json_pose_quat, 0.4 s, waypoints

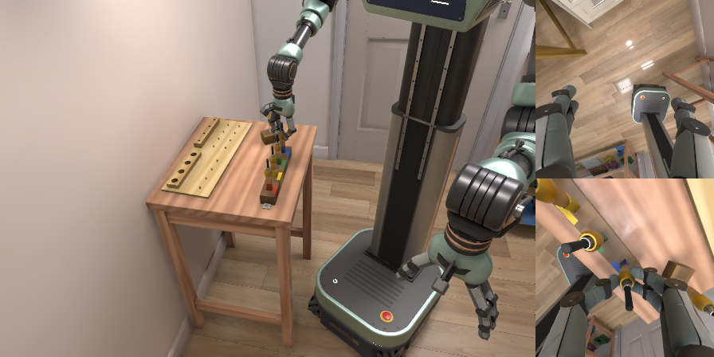R 176 -349 108, 0 -4 -100, -11 -99 4, 12, tips 0 -15 145, 12 14 147, -12 14 146. L 524 335 253, 0 0 -100, 0 -100 0, 126, tips 0 75 145, 12 -74 147, -12 -74 147. Base. Camera 972 410 850, -52 -56 -65, -69 72 -6
{"right": {"position": [0.176, -0.349, 0.108], "rotation": [0.019, 0.998, -0.056, 0.000], "gripper": 0.012, "thumb": [0.000, -0.015, 0.145], "index": [0.012, 0.014, 0.147], "middle": [-0.012, 0.014, 0.146]}, "left": {"position": [0.524, 0.335, 0.253], "rotation": [0.000, 1.000, 0.000, -0.001], "gripper": 0.126, "thumb": [0.000, 0.075, 0.145], "index": [0.012, -0.074, 0.147], "middle": [-0.012, -0.074, 0.147]}, "base": [0.000, 0.000, 0.000]}

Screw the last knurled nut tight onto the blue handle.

{"right": {"position": [0.175, -0.349, 0.108], "rotation": [0.019, 0.998, -0.058, 0.000], "gripper": 0.021, "thumb": [0.000, -0.020, 0.145], "index": [0.012, 0.020, 0.147], "middle": [-0.012, 0.019, 0.147]}}
